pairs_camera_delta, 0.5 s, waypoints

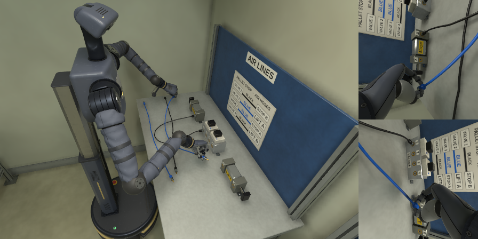R 133 208 1140, 41 86 28, 60 -49 63, 2, tips 14 35 124, 19 60 126, 7 45 63, -10 43 56, -22 42 51. L -41 -187 1600, 18 27 95, -93 -26 26, 2, tips 14 -34 124, 22 -57 126, 7 -45 63, -10 -43 56, -22 -41 51. Base. Camera 1854, 3 -76 -64

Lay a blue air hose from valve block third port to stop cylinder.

R: position x=+17 y=-44 z=+60 rotation rx=+1.4 ry=-16.8 rz=-14.1 grip=-2 thumb thumb_x=+5 thumb_y=+19 thumb_z=-7 index index_x=+1 index_y=-20 index_z=-8 middle middle_x=+0 middle_y=+0 middle_z=+0 ring ring_x=+0 ring_y=+0 ring_z=+0 little little_x=+1 little_y=-1 little_z=+1 | L: position x=+45 y=+17 z=-12 rotation rx=-0.8 ry=+17.0 rz=+14.3 grip=-2 thumb thumb_x=+5 thumb_y=-19 thumb_z=-7 index index_x=-2 index_y=+19 index_z=-8 middle middle_x=+0 middle_y=+0 middle_z=+0 ring ring_x=+0 ring_y=+0 ring_z=+0 little little_x=+1 little_y=+1 little_z=+1 | base forward=+0 left=+0 turn_left=+0.0
